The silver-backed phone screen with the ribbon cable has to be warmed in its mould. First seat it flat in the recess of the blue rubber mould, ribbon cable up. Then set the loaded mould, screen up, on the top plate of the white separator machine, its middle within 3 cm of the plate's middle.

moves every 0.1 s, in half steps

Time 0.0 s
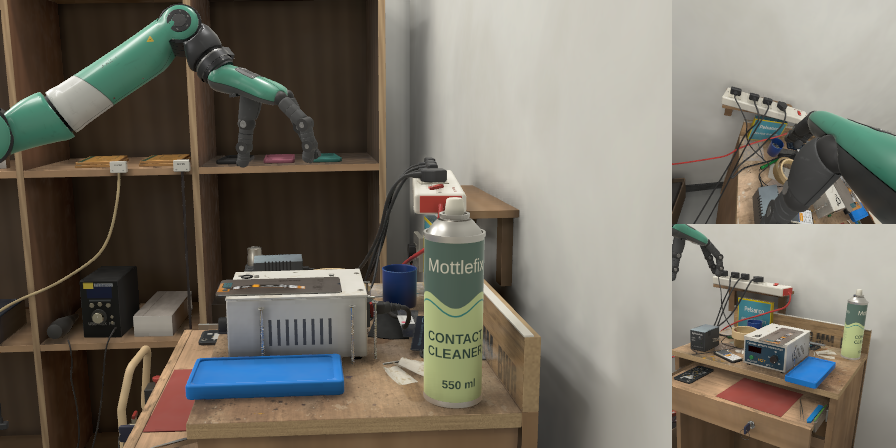C510 R478521562516599505588488453119t521486652i530630654m506630655

hold
R502502488500506502500t500506501i500494501m500494500
R502508468500516502500t500511501i500489501m500488500
R503514446501524504500t500511501i500488501m500488500
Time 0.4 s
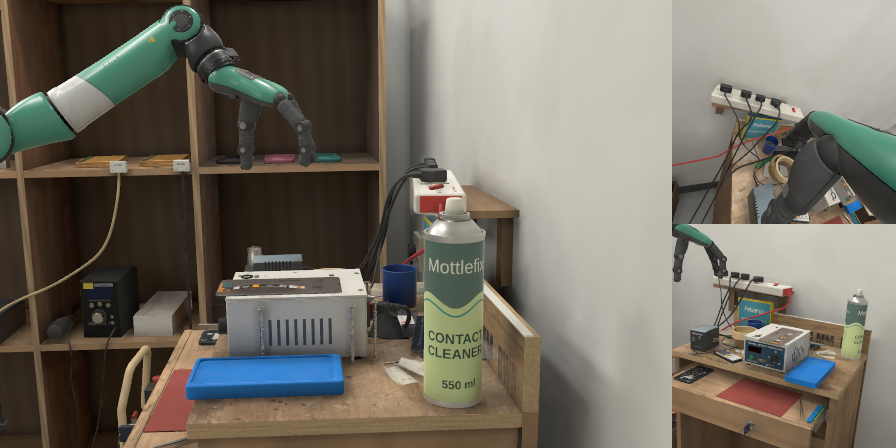C510 R478522557515599504584489446107t522494653i530621655m506622655

R506518426501528504500t500512500i500489500m500488500
R508522408499532504500t500512500i500489500m500488500
R507524402499532506500t500512500i500490500m500488500
R507524400501532506500t500505500i500499500m500498500
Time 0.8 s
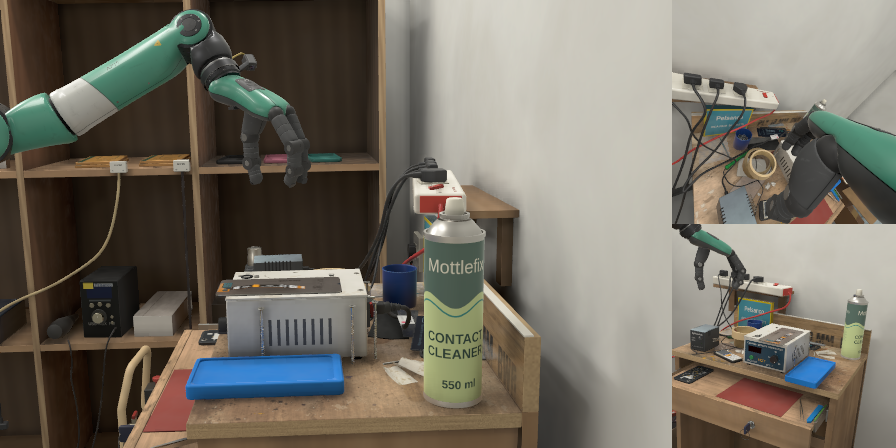C510 R480527537512599502569493428079t521508653i530608655m506608655

R507522400501534506500t500516500i500491500m500495500
R507524400499536506500t500503500i500496500
R507524400497536506500t500510500i500493500m500495500
R507524400499536506500t501521497i500486498m500490498
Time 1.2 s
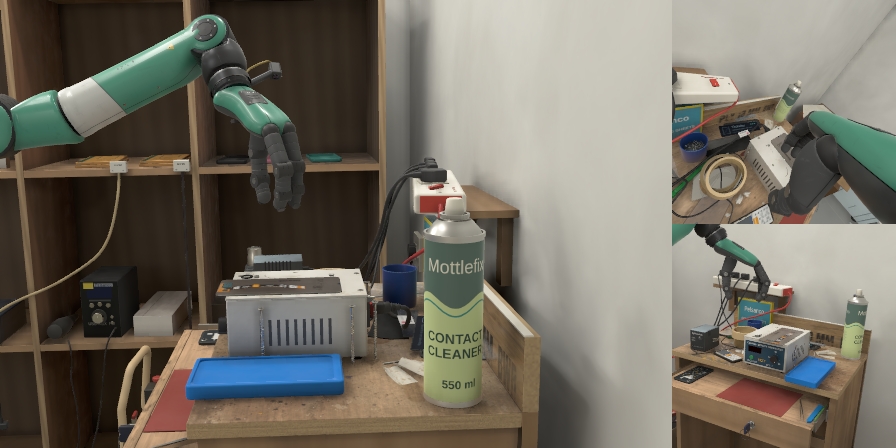C510 R481533514507600500547497412066t522517653i530602655m506604655

R507524400499534504500t500496500i500501500m500499500
R509526400499534504500m500502500
R509532402499532506500m500505501
R507538414499530506500
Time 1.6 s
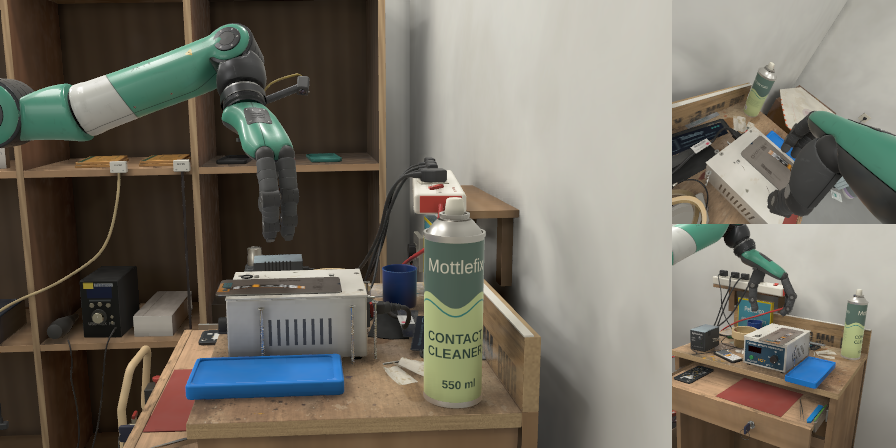C510 R483540492503600500523499403071t521513653i530604655m506604654

R505542432499530504500
R504536454500526502500
R504526472498520502500
R502514488498512502500
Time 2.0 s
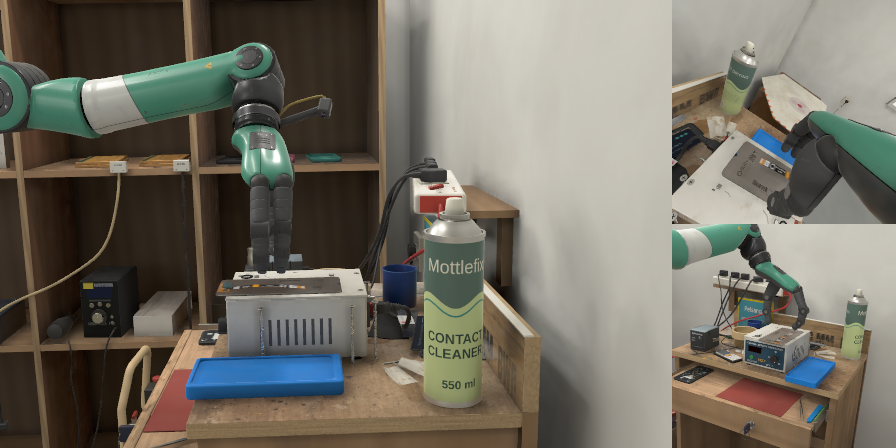C510 R484547483500600499505499400072t521512653i530604655m506604654

R501504496
hold
R500500500500500500500
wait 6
R500504502
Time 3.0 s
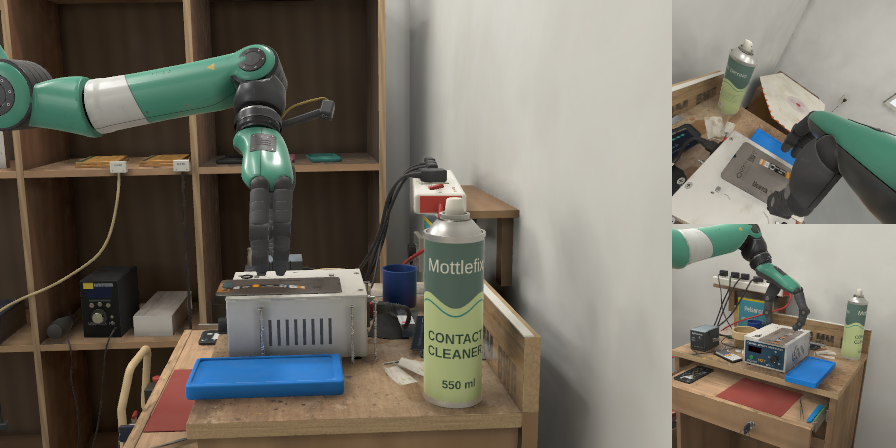C510 R483547483500600499504499400072t521512653i530604655m506604654

R500510502
R500512502
R500510502
R500510502
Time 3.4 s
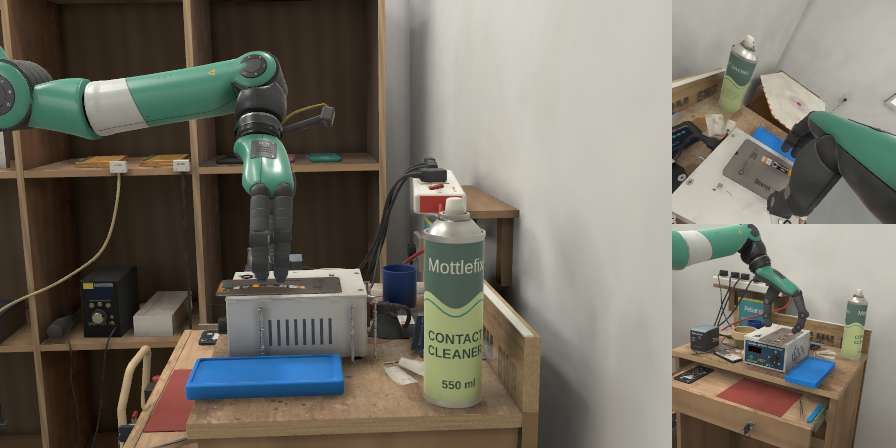C510 R483550483500600499504499400072t521512653i530604655m506604654

R500510502
R500510502
R500510500
R500512500
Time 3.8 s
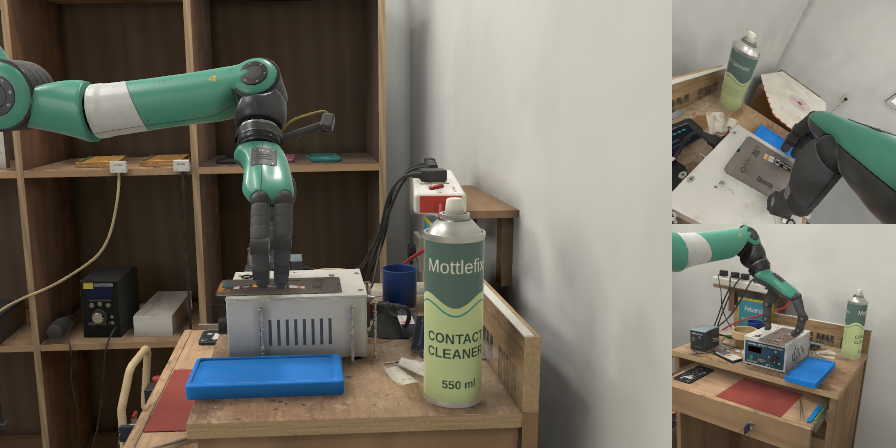C510 R483552483500600499504499400072t521512653i530604655m506604654

R500510500
R500508500
R500508500
R500510500
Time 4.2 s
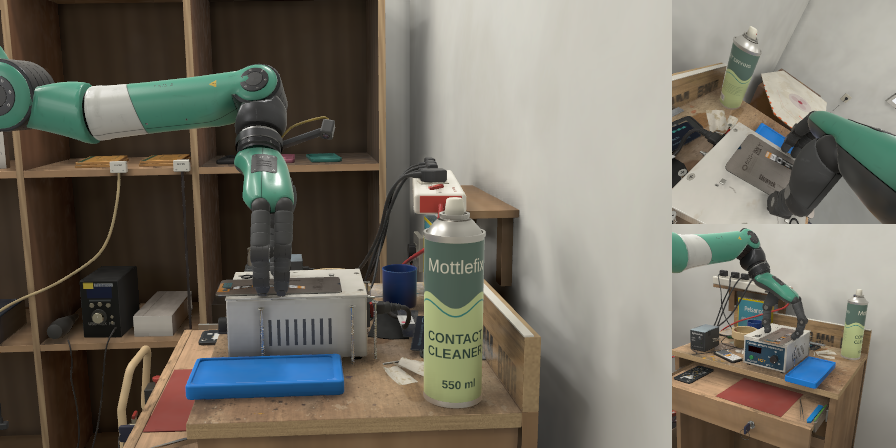C510 R483554484500600499504499400072t521512653i530604655m506604654

R500510500
R500500500
hold
hold
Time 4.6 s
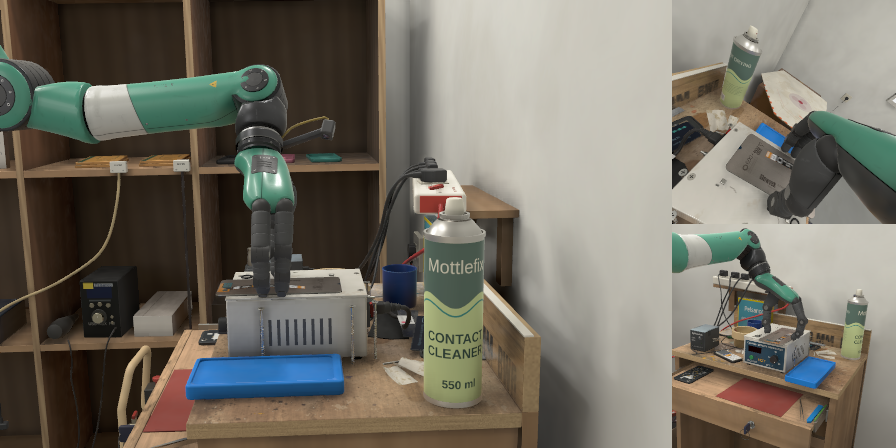C510 R484554484500600499504499400072t521511653i530604655m506604654

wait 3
Rt500504500i500498500m500497500
Rt500510500i500492500m500491500
Rt500513500i500489500m500488500
Rt500512500i500489500m500488500
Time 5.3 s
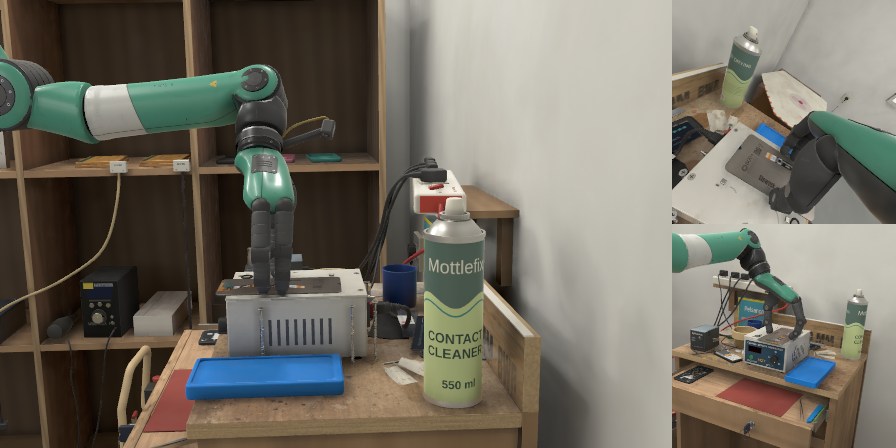C510 R484554484500600499504499400056t521520653i530596655m506596655

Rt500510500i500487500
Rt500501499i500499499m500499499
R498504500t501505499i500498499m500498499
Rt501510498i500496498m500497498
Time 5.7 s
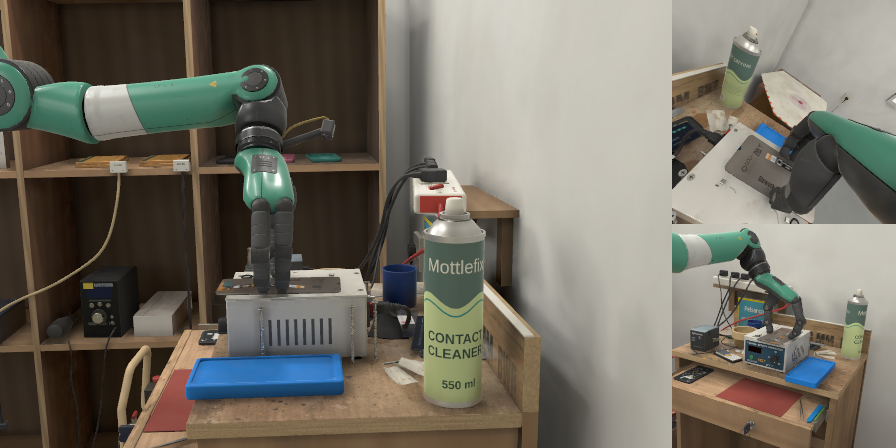C510 R484554484500600499504499400054t521519653i530592654m506595655

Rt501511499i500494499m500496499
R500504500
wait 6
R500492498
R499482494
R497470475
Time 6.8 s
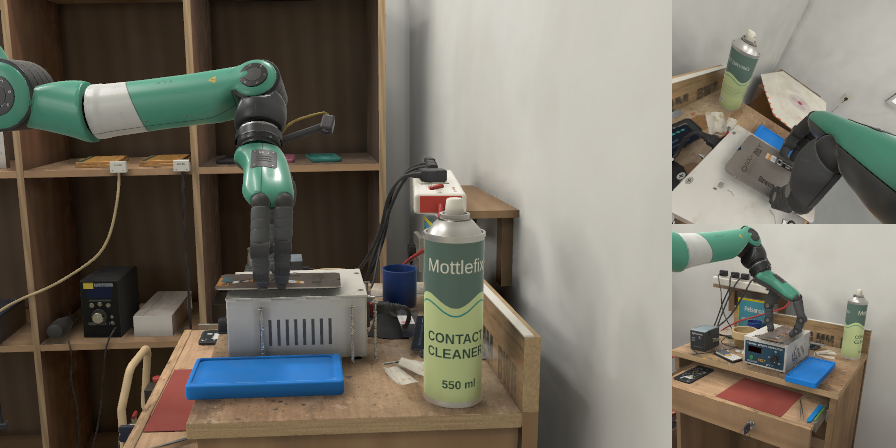C510 R483552482500600499504499400052t521521653i530591654m506595654

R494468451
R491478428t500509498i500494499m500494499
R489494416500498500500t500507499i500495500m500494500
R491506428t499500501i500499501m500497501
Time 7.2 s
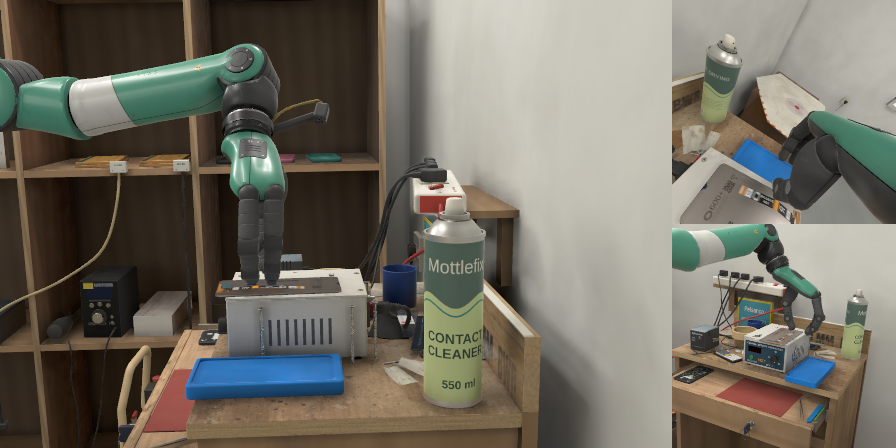C510 R481548466500600499505499400031t522534651i530583653m506587654

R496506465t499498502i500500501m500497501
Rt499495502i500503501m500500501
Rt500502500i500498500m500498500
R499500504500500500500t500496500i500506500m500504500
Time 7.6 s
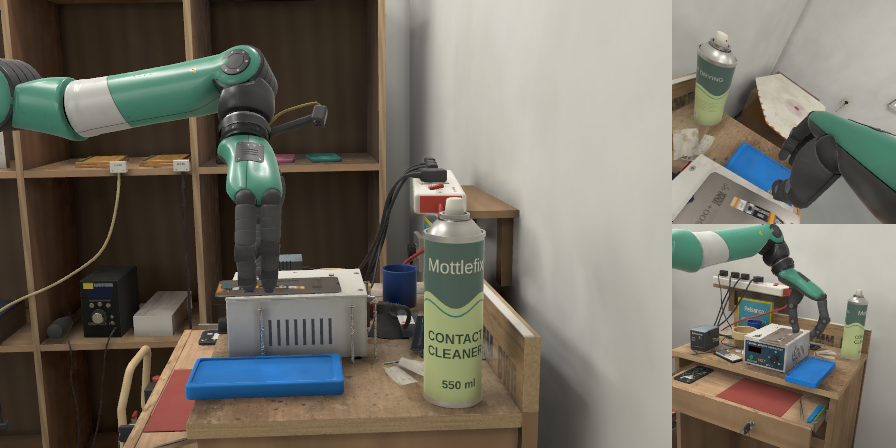C510 R481549464500600499505499400034t521531653i530584654m506586655

R502500516t500490500i500511500m500509500
R504500535t500484500i500517500m500515500
R505502553500498500500t500484500i500515500m500515500
R504504563
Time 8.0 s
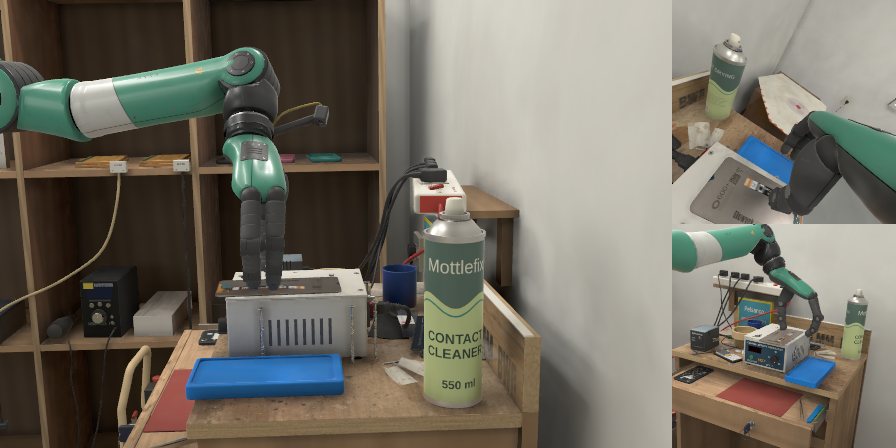C510 R482549473500600500506500400066t521515653i530602655m506602655

R504508561
R503510551m500501500
R502508533
R501506520
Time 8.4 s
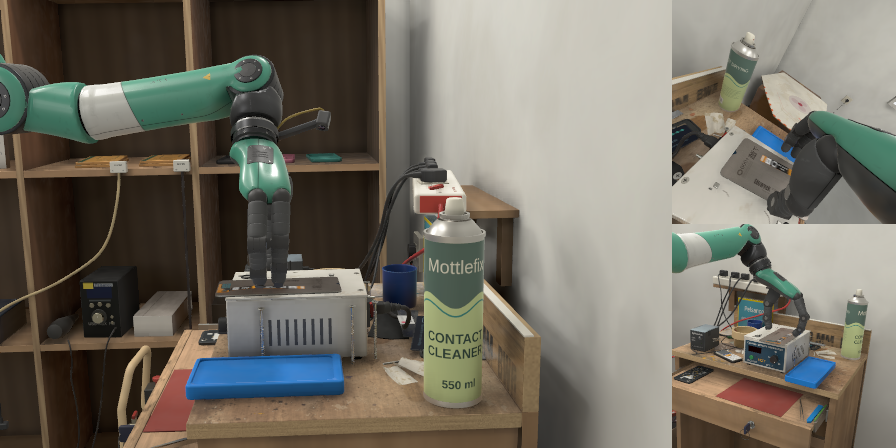C510 R483551483500600499506499400072t521512653i530604654m506604655

hold
R502500502500498500500
hold
R500500500
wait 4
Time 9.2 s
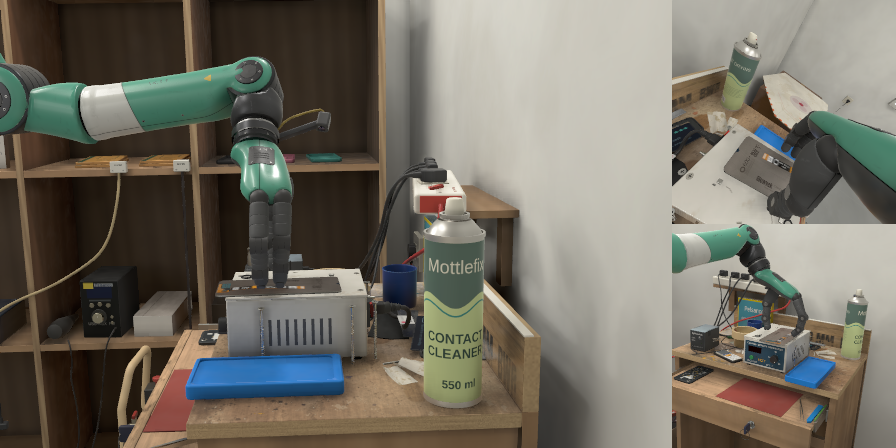C510 R483551483500600499507499400072t521511653i530604654m506604655

R500500498
R502504498
R502506498
R502508498
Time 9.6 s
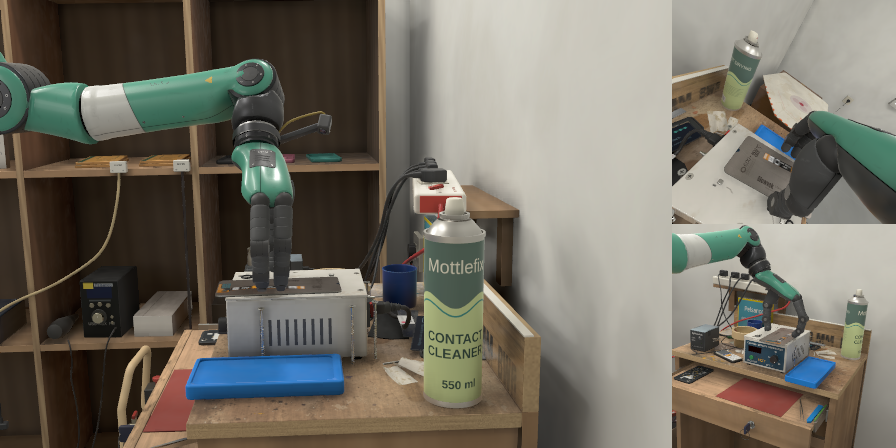C510 R483552483500600499507499400072t521511653i530604654m506604655

R500508498
R500508500
R500510500
R500510500
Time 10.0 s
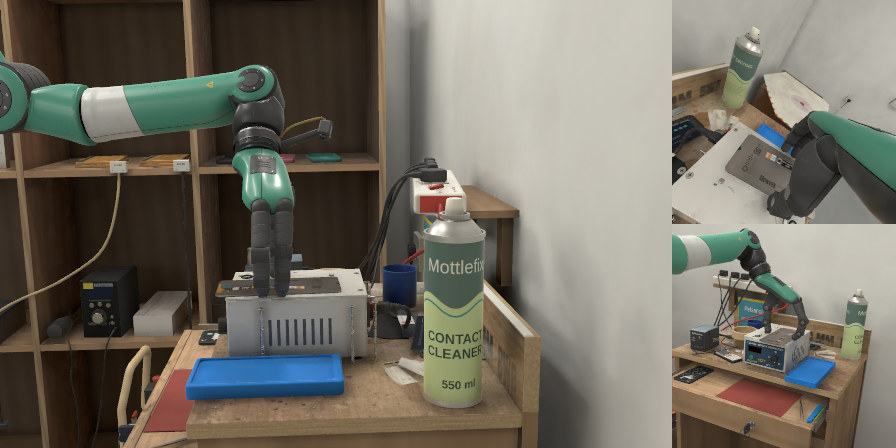C510 R483554483500600499507499400072t521511653i530604654m506604655

R500510500
R500500500
hold
hold
hold
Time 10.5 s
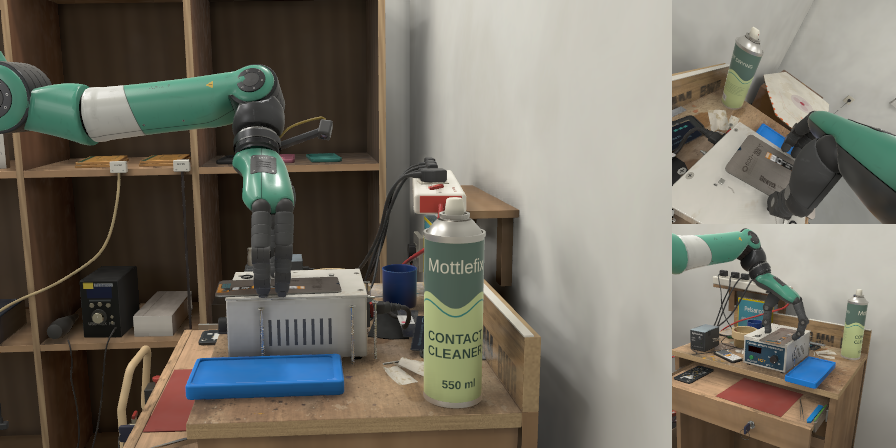C510 R483554483500600499507499400072t521511653i530604654m506604655

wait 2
R498500500t500506500i500494500m500494500
Rt500512500i500489500m500489500
Rt500512500i500488500m500488500
R500502500t500511500i500488500m500488500
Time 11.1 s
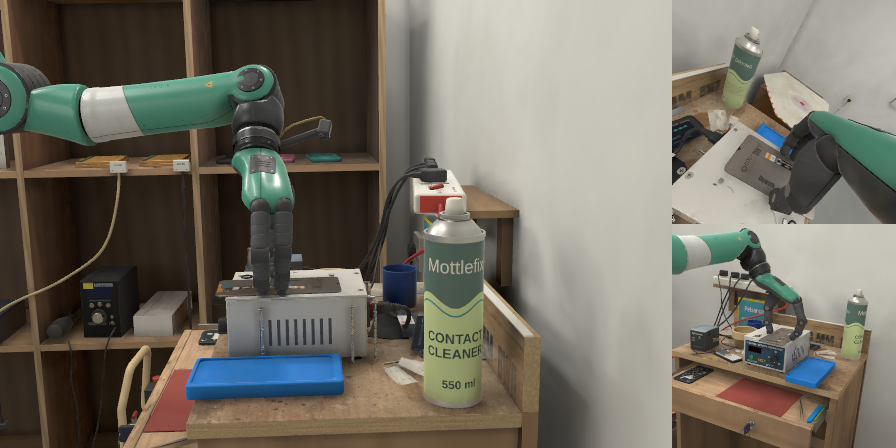C510 R483554483500600499507499400055t521520653i530594655m506596655

Rt500505500i500489500m500501500
Rt500503500i500499500m500498499
Rt501508499i500498499m500498499
Rt501511498i500495498m500496499
R500502500
hold
Ri500495499
hold
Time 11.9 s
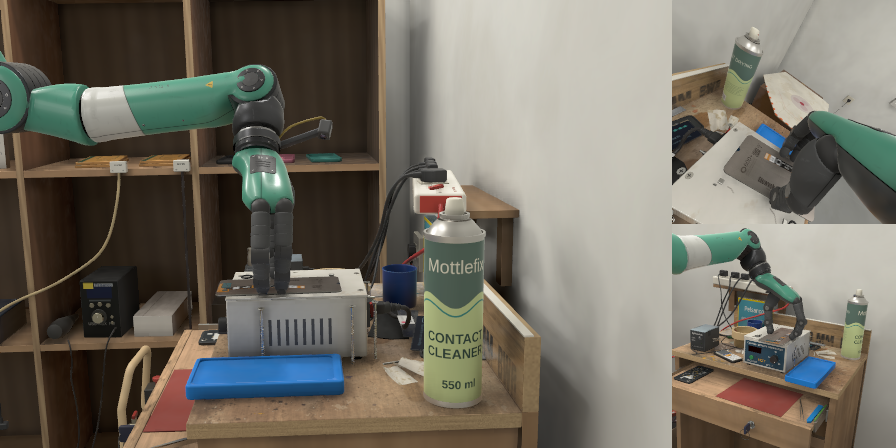C510 R483554483500600499507499400054t521519653i530592654m506595655

hold
R500490498
R499480494
R497470475
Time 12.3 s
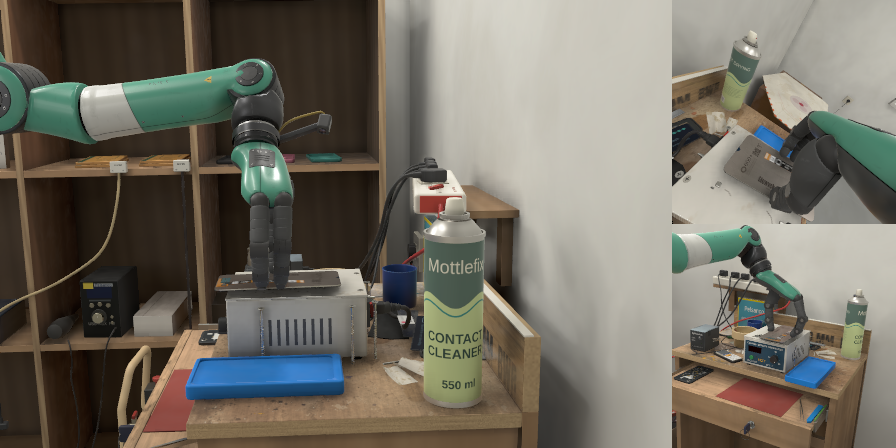C510 R483551482500600499507499400054t521519653i530592654m506596655

R496466453
R493476430
R491494416500502500500
R489514414
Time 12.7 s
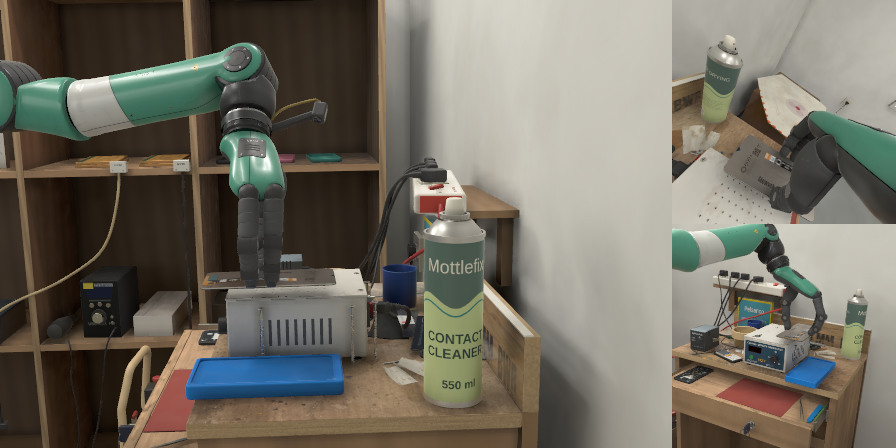C510 R481548466500600500506500400054t521519653i530592654m506596655

R490530422500502500500
R493556449
R497576475
R499578492
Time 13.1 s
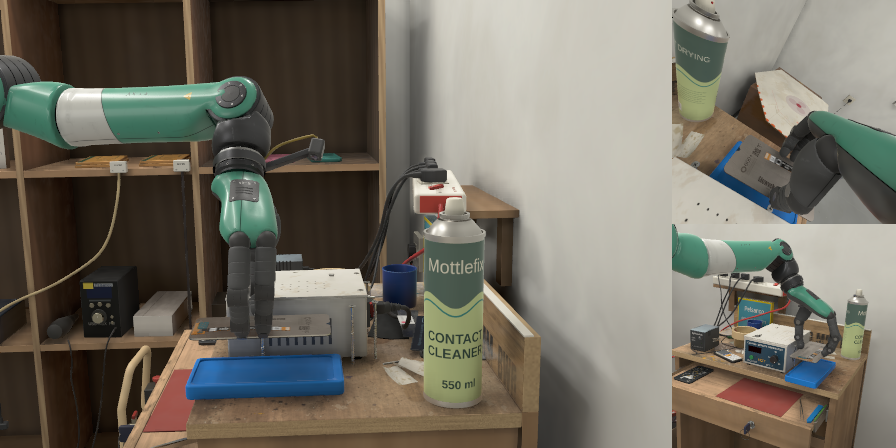C510 R480561456499600500505500400054t521519653i530592654m506596655

R500566498498502498500
R500546502
R497536510500500500500
R500518512
